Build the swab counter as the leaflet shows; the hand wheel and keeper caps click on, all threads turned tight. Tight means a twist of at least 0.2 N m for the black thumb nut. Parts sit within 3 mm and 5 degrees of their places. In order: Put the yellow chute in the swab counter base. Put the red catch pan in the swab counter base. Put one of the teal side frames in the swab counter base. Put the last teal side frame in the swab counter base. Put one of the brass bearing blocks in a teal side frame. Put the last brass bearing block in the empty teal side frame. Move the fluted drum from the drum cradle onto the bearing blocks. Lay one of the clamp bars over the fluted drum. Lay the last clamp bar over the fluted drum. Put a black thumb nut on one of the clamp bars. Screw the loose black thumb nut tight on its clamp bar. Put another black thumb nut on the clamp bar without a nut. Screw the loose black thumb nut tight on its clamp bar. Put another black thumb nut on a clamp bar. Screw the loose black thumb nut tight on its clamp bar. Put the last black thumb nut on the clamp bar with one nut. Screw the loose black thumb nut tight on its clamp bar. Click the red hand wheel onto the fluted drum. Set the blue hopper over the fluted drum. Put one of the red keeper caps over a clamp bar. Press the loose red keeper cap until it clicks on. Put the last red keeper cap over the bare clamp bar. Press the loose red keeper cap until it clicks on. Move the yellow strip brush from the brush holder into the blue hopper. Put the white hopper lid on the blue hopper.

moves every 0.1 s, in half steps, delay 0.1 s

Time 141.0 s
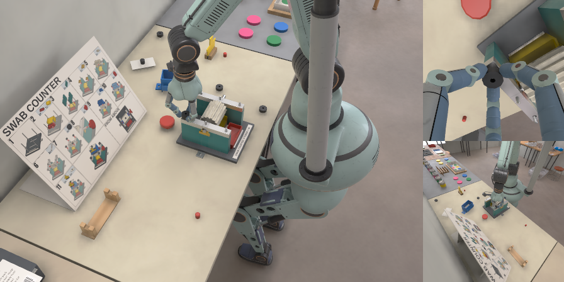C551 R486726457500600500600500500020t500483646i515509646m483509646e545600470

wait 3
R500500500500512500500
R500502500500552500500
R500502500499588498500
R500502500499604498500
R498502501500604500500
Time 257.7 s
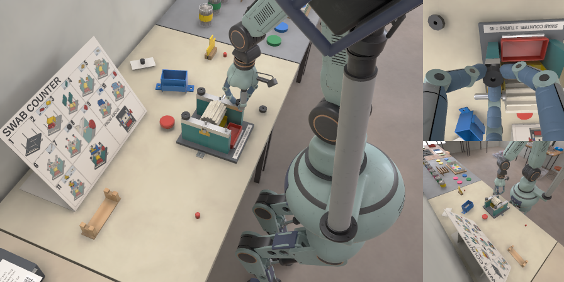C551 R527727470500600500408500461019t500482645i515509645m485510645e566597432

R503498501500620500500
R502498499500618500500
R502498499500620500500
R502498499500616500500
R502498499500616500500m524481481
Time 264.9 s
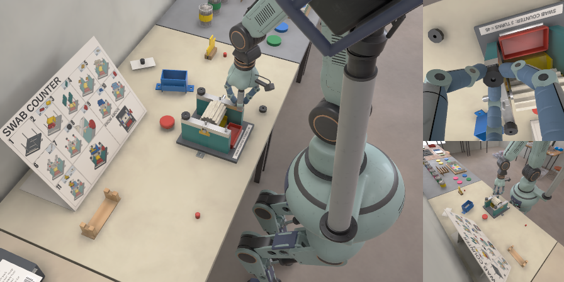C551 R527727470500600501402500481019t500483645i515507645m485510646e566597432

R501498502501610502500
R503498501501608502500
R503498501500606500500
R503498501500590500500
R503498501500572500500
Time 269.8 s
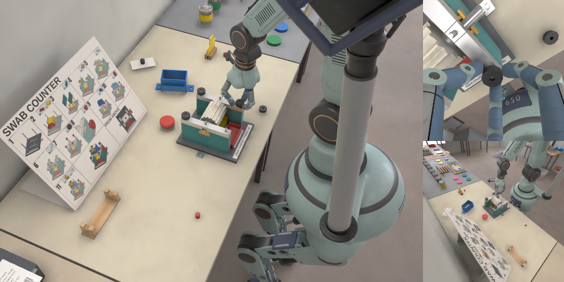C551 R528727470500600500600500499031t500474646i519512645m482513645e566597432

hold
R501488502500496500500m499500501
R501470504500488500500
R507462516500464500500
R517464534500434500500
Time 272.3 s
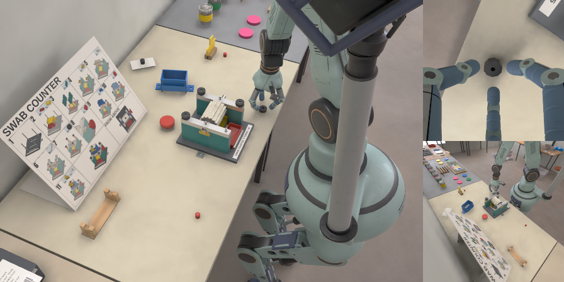C551 R549747489500600500408500539039t500472646i523514646m476514647e556605456

R500526500
R500518500
R502510499
R500504500
hold
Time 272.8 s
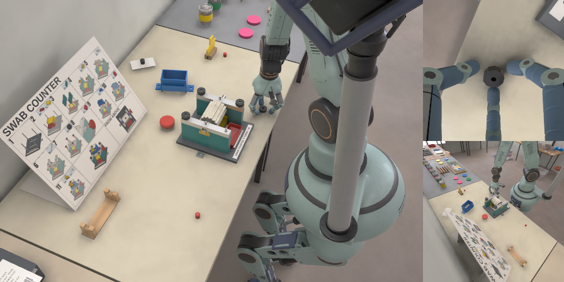C551 R549753489500600499408500539039t500472646i523514646m476514647e554608461

hold
Rt500505501i496497501m505497500
Rt500511501i491494501m510494500
Rt500512500i490494500m511494500
Rt500503499i497498499m503498499
Rt500507496i490494495m510494495
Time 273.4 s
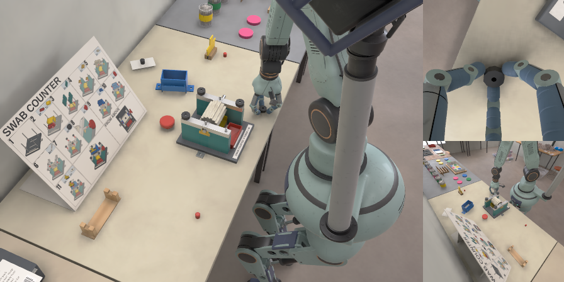C551 R549752489500600499408500539023t500481647i517510648m483510648e554608460

Rt500513493i483490490m517490490
R500496500500498500500t500516492i479488488m520489488
R498478501500490500500
R497458503500478500500
R492432509500450500500
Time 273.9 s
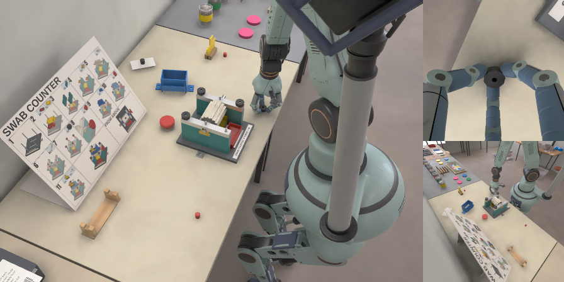C551 R549749489500600499406500534020t500482646i516509646m485508646e556605456

R483414514500424500500m519491489
R474414504500410500500
R467424488500404500500
R463440470500406500500
R461452458500406500500
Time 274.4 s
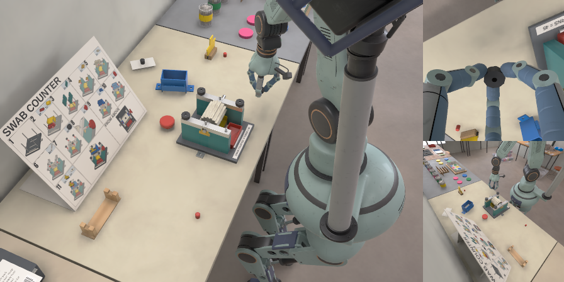C551 R542728489500600500409500459020t500482646i516509646m485508646e564598437

R461464452500406500500
R459470446500404500500
R463478445498408501500
R464482442498408501500
R461488439500406500500
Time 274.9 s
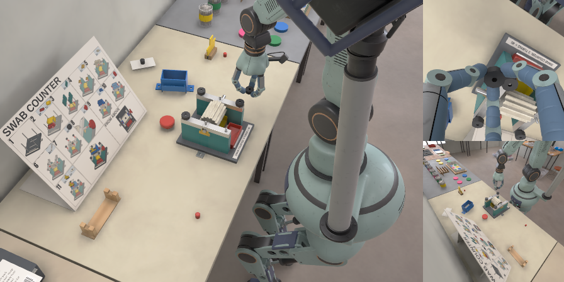C551 R532720474500600500476500403020t500482646i516509646m485508646e572595426

R461492433500404500500
R463498430498406501500
R462502428498408501500
R461508426498412501500
R464514428498420501500
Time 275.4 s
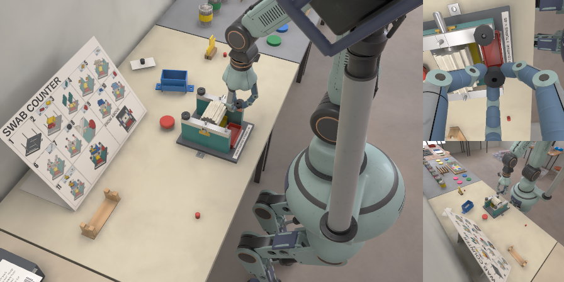C551 R522718456501600501561500421020t500482646i516509646m485508646e576595426

R469516437498438501500
R478516457498460501500t500514494i480488488m520492489
R489510478498480501500
hold
hold
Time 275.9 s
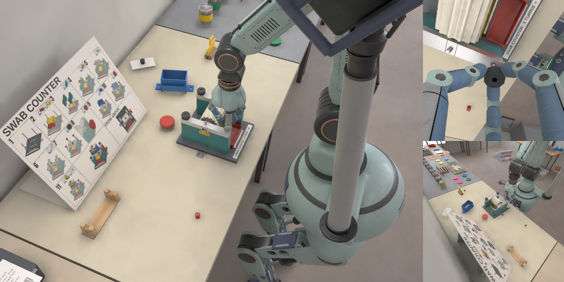C551 R516722444501600500589499453020t500483646i516509646m485509646e573595428

R500500500
hold
R498506501
R498510501
R498510501500502500500
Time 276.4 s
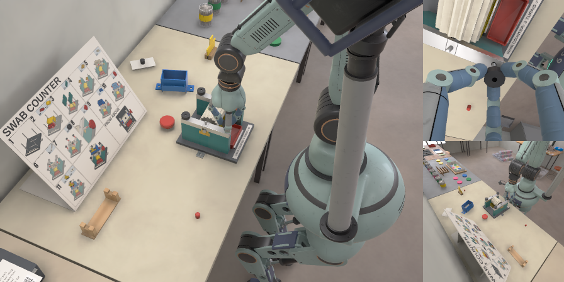C551 R516723444501600500588499453020t500483646i516509646m485509646e571596428

R498510501
R500508500
hold
R500502500
R502502499
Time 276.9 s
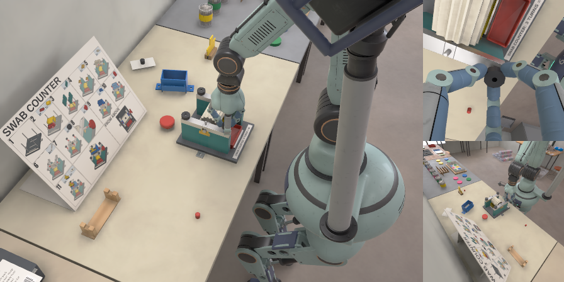C551 R516724444501600500588499452020t500483646i516509646m485509646e570596429

hold
R501502502
R499504503
R498508501
R500510500
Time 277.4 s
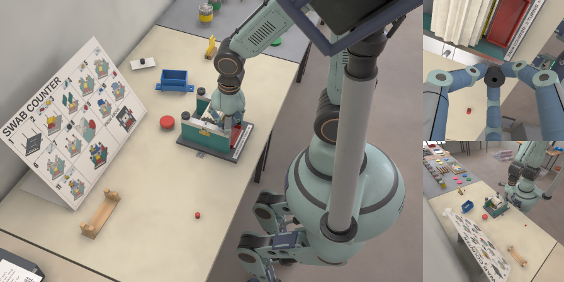C551 R516725444501600500588499452020t500483646i516509646m485509646e569596429

R500508500
R500506500
hold
R500500500
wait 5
R500500500500512500500
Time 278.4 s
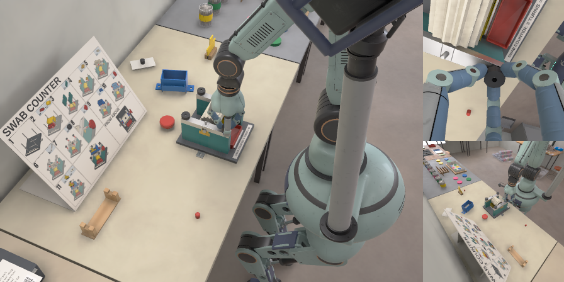C551 R516726444501600500588499452020t500483646i516509646m485509646e568596429

R500502500500552500500
R500502500500588500500
R500500500500602500500
R500502500500604500500i478489487m519491489
R500502500500602500500
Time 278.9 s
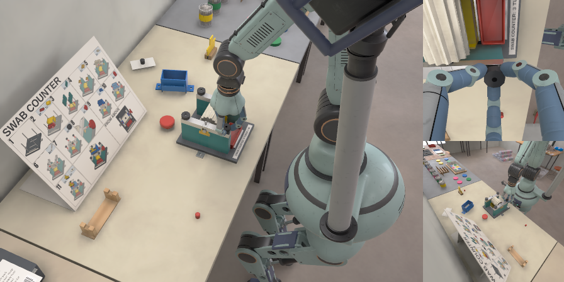C551 R516726444501600500540500408020t500482646i517508646m486509646e568596429

R500500500500604500500
R500502500500606500500
R499502498500604500500
R499502498500606500500
R499502498501602502500
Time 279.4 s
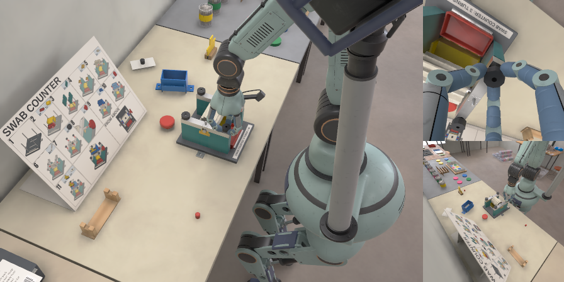C551 R516726444501600500445500416020t500482646i516508646m485508646e568596429

R499502498501602502500
R499502498500604500500
R497500499500606500500
R497502499500604500500
R497502499500604500500
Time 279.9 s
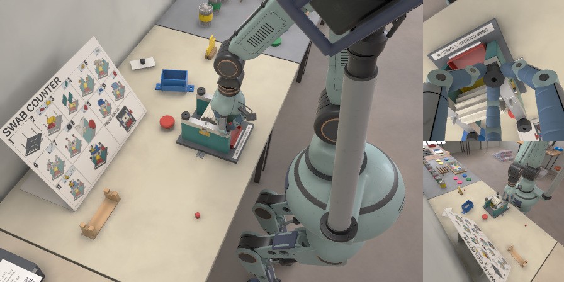C551 R516726444501600500400501499020t500482646i516509646m485508646e568596429

R497502499501606502500
R497502499501604502500
R497500499501604502500
R496500499500606500500
R496502499500604500500
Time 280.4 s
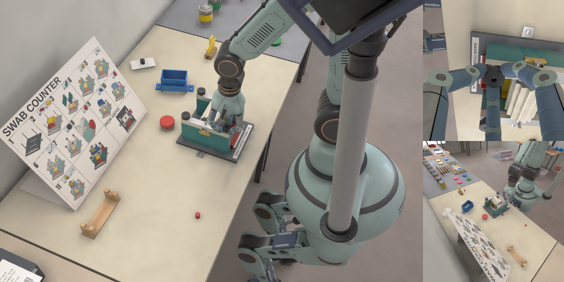C551 R516727444501600500444500583020t500482646i516509646m485508646e568596429

R496502501501606502500
R496502501501604502500
R496500501501604502500
R496500501500604500500
R498502501500604500500
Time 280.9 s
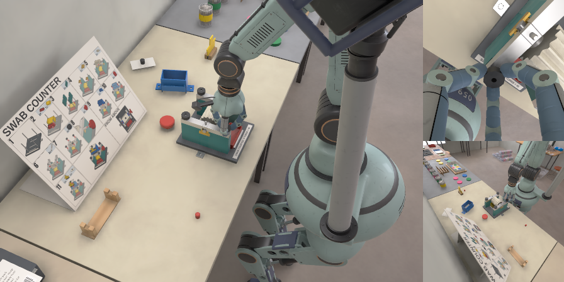C551 R516727444501600500539500592020t500482646i516509646m485508646e568596429

R498502501501604502500
R498502501501606502500
R498500501500604500500
R498502501500600500500
R498502501500568500500
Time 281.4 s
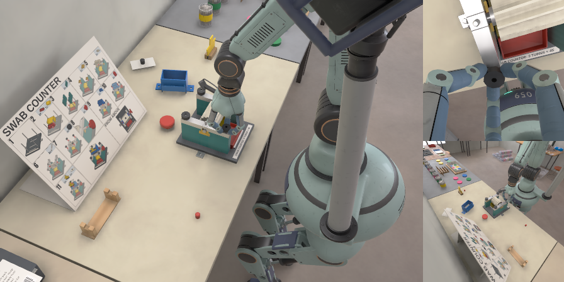C551 R516727444500600500598500518020t500483646i516509646m485509646e568596429

R499502503500528500500
hold
R500502500
Rt501512494i483490490m517493491
R501498502500496500500t500505498i492496497m507497497
R501496502502490499500t500499500i501500500m499500500
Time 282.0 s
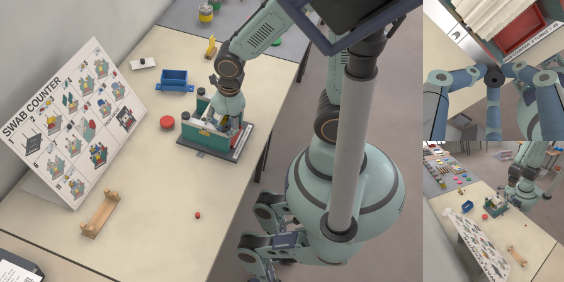C551 R516727444500600500600500497020t500483646i516509646m485509646e568596429

R501496502502458499500t500497500i502501500m498501500
R501496502500416500500t500496500i504502500m497503500
R501498502500392500500t500493500i506503500m495505500
R500500500500384500500
R500500500499380498500
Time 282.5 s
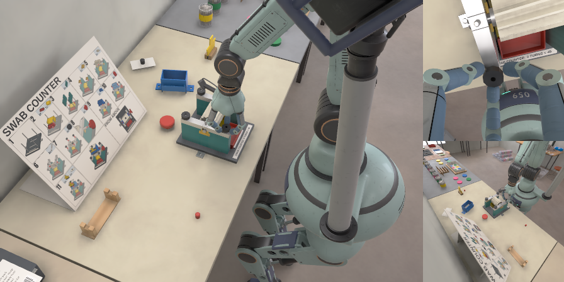C551 R516726444500600500582500558032t500476647i521512646m479512646e569596429

R500500500499380498500
R500500500500380500500
R500500500500382500500
R500500500500384500500
R500500500500382500500
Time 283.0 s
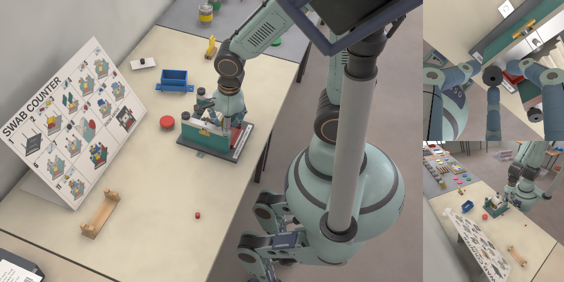C551 R516726444500600500483500598037t500474647i523513647m477514647e569596429

R500500500500380500500
R500500500500380500500
R500500500500384500500
R500500500500382500500
R500500500500382500500
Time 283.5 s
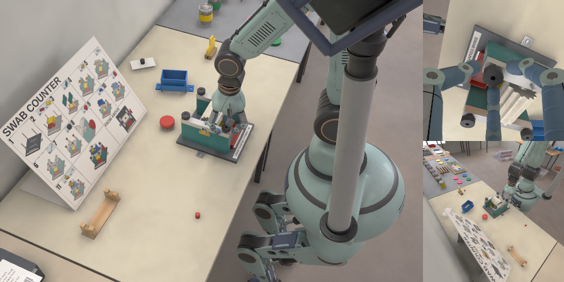C551 R516726444500600500404500528037t500474647i523513647m477514647e569596429

R500500500500380500500
R500500500502382499500
R500502500502382499500
R500502500499382498500
R500500500499382498500
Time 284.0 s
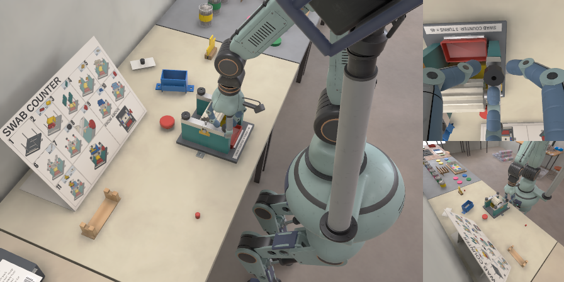C551 R516726444500600500434500425037t500474647i523513647m477514647e568596429

R500498500500380500500
R500500500500382500500
R500500500500384500500
R500500500500382500500
R500500500500382500500
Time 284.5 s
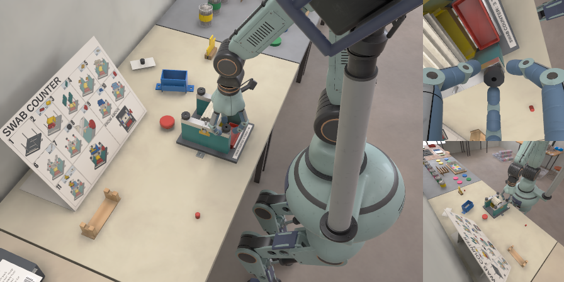C551 R516726444501600500539499408037t500474647i523513647m477514647e568596429

R500500500500386500500
R500500500500422500500
R500500500500468500500
hold
hold
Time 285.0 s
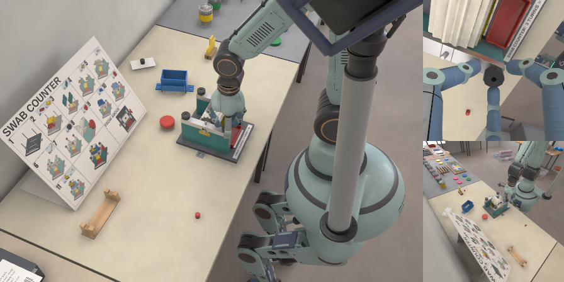C551 R516726444501600500588499453037t500474647i523513647m477514647e568596429

R500498500501500502500t500509500i492495500m508495500
R502498499501502502500t500512500i490494500m510494500
Rt500511500i489494500m511494500
R500500500500508500500t500505497i492496496m508496496
R500500500500550500500t500514492i482490488m518489488
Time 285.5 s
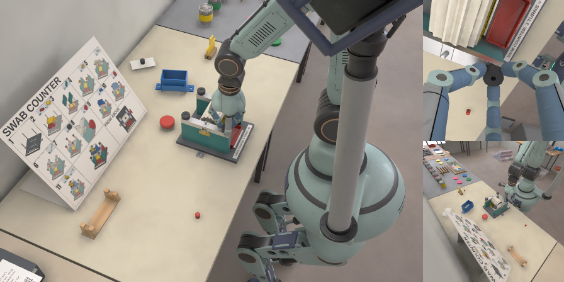C551 R516726444500600500588500452022t500482648i516510648m483510648e569596429

R500502500498594501500t500523485i472484478m528483478
R500500500498616501500t500524486i471483478m528482478
R500498500500618500500i472484479m527482479
R500498500500618500500
R500498500498618501500
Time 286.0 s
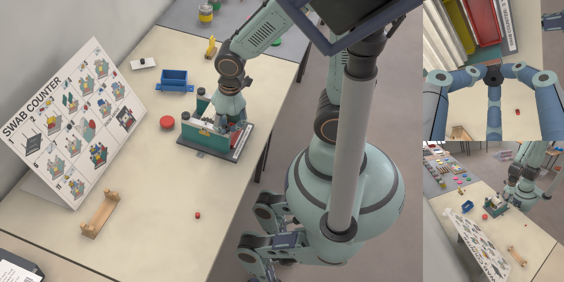C551 R516726444500600500515500401019t500483646i515509646m485510646e569596429

R500498500498618501500
R500498500500618500500
R500498500500618500500
R501498502498618501500
R501498502498620501500i473483480m526481480
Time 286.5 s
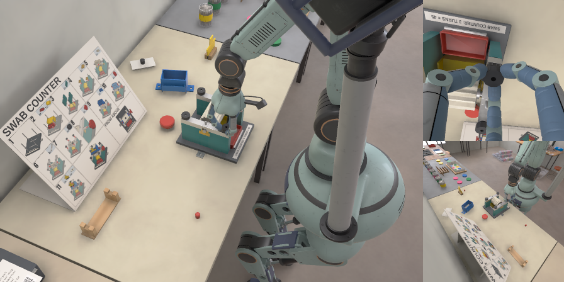C551 R516726444500600500417500444019t500483646i515509646m485510646e569596429

R500498500498618501500
R500498500500618500500
R501498502500618500500
R501498502498618501500
R501498502498618501500m525480480
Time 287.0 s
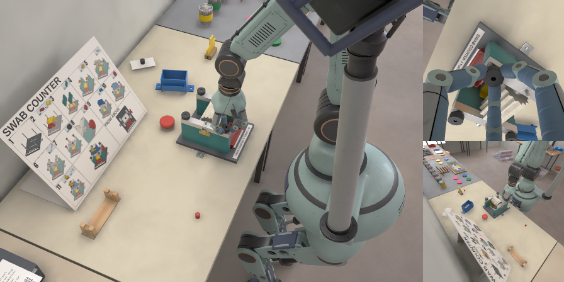C551 R516726444500600500414500550019t500483646i515509646m485510646e569596429

R500498500500616500500
R500498500500620500500
R501498502498620501500
R500498500499618503500
R500498500500620500500
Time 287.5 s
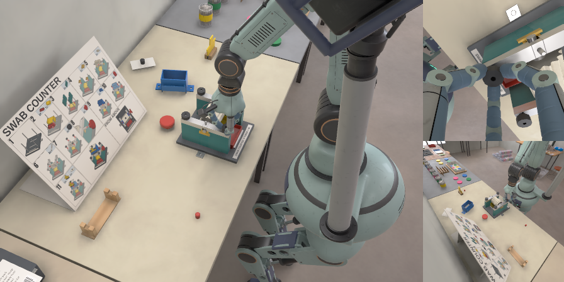C551 R516726444500600500507500600019t500482646i515509646m485509646e569596429

R500498500500618500500
R500498500500620500500
R500498500500618500500
R500498500500618500500
R500498500500608500500
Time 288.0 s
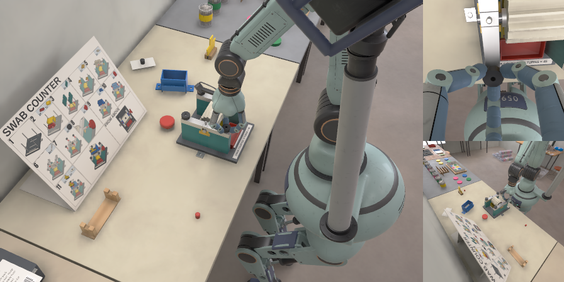C551 R516726444500600500593500536019t500483646i515509646m485509646e569596429

R500498500500568500500
R500498500500524500500
hold
Ri474482480m525480480
hold
